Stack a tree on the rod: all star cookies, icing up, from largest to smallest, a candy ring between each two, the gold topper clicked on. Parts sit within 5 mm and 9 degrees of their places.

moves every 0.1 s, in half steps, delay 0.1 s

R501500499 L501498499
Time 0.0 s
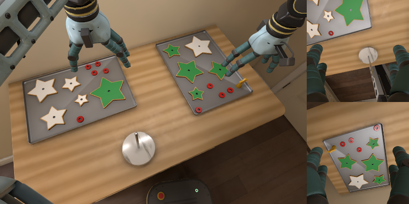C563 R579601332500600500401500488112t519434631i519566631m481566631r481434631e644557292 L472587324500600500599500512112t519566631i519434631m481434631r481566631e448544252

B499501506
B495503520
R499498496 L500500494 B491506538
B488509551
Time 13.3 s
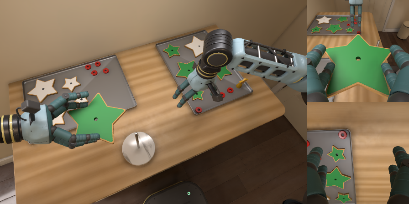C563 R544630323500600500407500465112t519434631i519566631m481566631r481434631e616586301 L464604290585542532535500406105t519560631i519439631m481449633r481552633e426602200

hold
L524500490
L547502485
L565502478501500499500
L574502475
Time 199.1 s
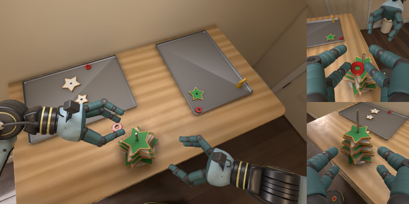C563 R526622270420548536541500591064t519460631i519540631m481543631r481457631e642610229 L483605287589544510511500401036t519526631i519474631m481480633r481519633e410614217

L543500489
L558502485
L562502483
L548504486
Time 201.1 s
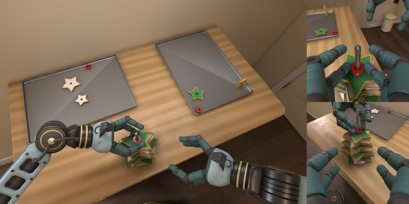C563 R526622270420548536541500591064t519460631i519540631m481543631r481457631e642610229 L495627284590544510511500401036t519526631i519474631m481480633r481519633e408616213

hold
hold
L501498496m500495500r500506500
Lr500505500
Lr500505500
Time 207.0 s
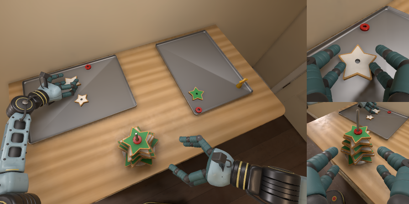C563 R526622270420548536541500591064t519460631i519540631m481543631r481457631e642610229 L417659354532550580593500463057t519537631i519463631m481470634r481529634e421626236

L501500499
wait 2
L503478497
L504454496
L513430487500504500500
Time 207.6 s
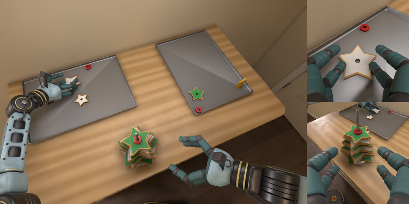C563 R525622270420548536541500591064t519460631i519540631m481543631r481457631e642610229 L417657354532550580593500463057t519537631i519463631m481470635r481529635e421626236

L524422473500512500500
L546426452500522500500
L561434434500532500500
L574440421500538500500
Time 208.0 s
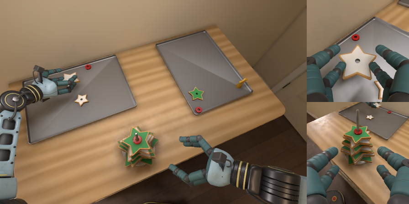C563 R526622270420548536541500591064t519460631i519540631m481543631r481457631e642610229 L422644349538551577590500455057t519537631i519463631m481470635r481529635e418621232

L580442416500540500500
L583444416500542500500
L583444416500542500500
L581446417499542499500
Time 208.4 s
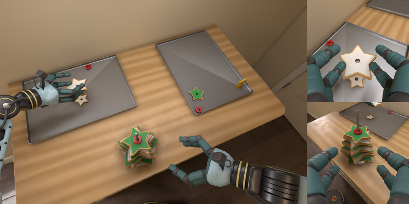C563 R526622270420548536541500591064t519460631i519540631m481543631r481457631e642610229 L436635334555551566577501436057t519537631i519463631m481470635r481529635e412619223

L581444417499542499500
L584444417500544500500
L583442416500544500500
L583444416500544500500
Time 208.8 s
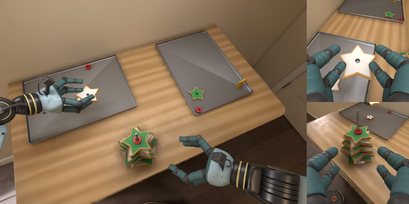C563 R526622270420548536541500591064t519460631i519540631m481543631r481457631e642610229 L451625320569551551559501419057t519537631i519463631m481470635r481529635e410616218

L581444417497542500500
L581444417499542499500
L581444417500542500500
L581444417500542500500e506490514
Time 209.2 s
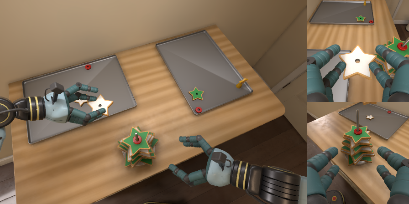C563 R526622270420548536541500591064t519460631i519540631m481543631r481457631e642610229 L465616305579552532537500407057t519537631i519463631m481470635r481529635e410615217

L578446420500540500500e510490521
L568456433500534500500e511490520
L553466448500528500500
L531478469
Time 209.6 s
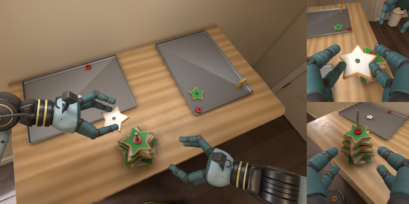C563 R526622270420548536541500591064t519460631i519540631m481543631r481457631e642609229 L478607292584553514516501401057t519537631i519463631m481470635r481529635e411614219

L513488485499508499500
L504496493
hold
hold
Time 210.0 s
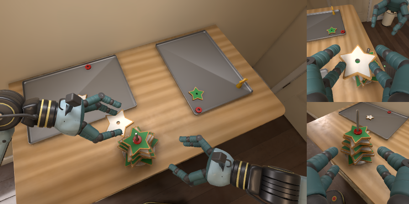C563 R526622270420548536541500591064t519460631i519540631m481543631r481457631e642610229 L480605290585552509511500401057t519537631i519463631m481470635r481529635e411613221

L521500487
L543500478500500497500
L557502469
L558502468500500494500
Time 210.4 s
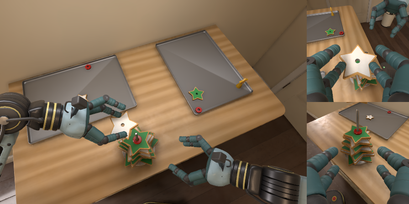C563 R526622270420548536541500591064t519460631i519540631m481543631r481457631e642610229 L485606287585552509511500401057t519537631i519463631m481470635r481529635e411613221

L543504475
L528506483
L513510490
L504514496
